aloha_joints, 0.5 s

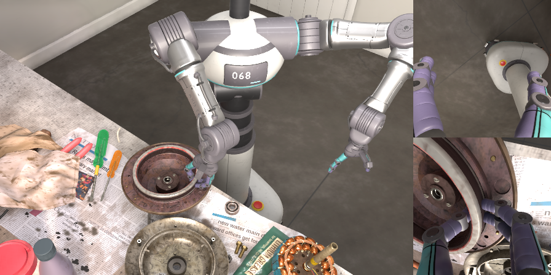R joints 133 1 20 88 -32 -63 -26, 357 -148 68, -13 -26 -96, 48 83 -29, 5, tips 0 -12 95, 8 4 95, -8 4 96. L joints 127 55 27 116 97 54 -42, 292 257 -14, 0 0 -100, 0 -100 0, 83, tips 0 50 96, 8 -49 97, -8 -49 97. Torso joints 193. Camera 943 -192 825, -69 8 -72, 11 99 0
[2.222, 0.953, 0.466, 2.032, 1.692, 0.936, -0.736, 1.00, 0.000, 0.050, 0.096, 0.008, -0.049, 0.097, -0.008, -0.049, 0.097, 2.317, 0.013, 0.351, 1.531, -0.550, -1.098, -0.459, 0.06, 0.000, -0.012, 0.095, 0.008, 0.004, 0.095, -0.008, 0.004, 0.096, 0.193]

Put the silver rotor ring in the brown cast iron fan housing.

[2.223, 0.953, 0.466, 2.032, 1.692, 0.936, -0.737, 1.00, 0.000, 0.050, 0.096, 0.008, -0.049, 0.097, -0.008, -0.049, 0.097, 2.315, 0.012, 0.349, 1.536, -0.552, -1.094, -0.457, 0.12, 0.000, -0.015, 0.095, 0.008, 0.007, 0.095, -0.008, 0.006, 0.096, 0.193]
